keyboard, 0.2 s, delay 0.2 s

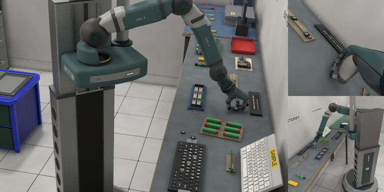R 457 921 1622, 0 100 9, 100 -1 6, 4, tips 18 33 106, 19 59 108, 6 45 64. Base. Camera 922, 2 47 88, 100 -4 0

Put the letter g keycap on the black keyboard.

> a10 r4 s6 x4
